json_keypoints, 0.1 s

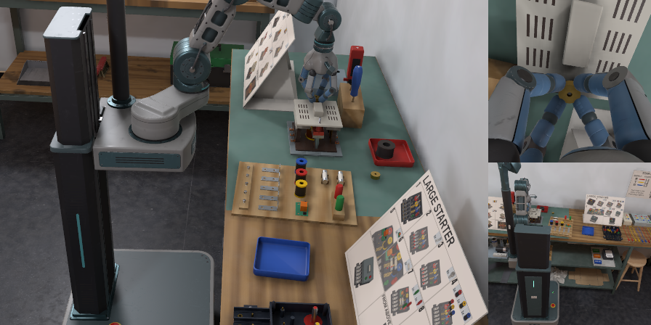R 553 157 124, -1 1 -100, -80 60 1, 21, tips 0 -20 157, 20 0 157, 0 20 157, -20 0 157. Base. Camera 216 -1570 1017, 6 83 -55, 100 -3 6
{"arm": {"points": [553.9, 155.7, 244.1, 569.2, 144.3, 123.9, 536.3, 168.9, 124.4], "thumb": [0.0, -20.3, 156.7], "index": [20.1, 0.0, 157.0], "middle": [0.0, 19.8, 157.4], "ring": [-19.9, 0.0, 157.2]}, "base": [0.0, 0.0, 0.000]}

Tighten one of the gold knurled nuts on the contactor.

{"arm": {"points": [554.1, 156.0, 245.1, 558.4, 145.0, 125.0, 547.2, 168.4, 125.2], "thumb": [0.0, -10.3, 151.7], "index": [4.1, 0.0, 149.0], "middle": [0.0, 2.8, 148.4], "ring": [-2.9, 0.0, 148.2]}, "base": [0.1, 0.0, 0.000]}
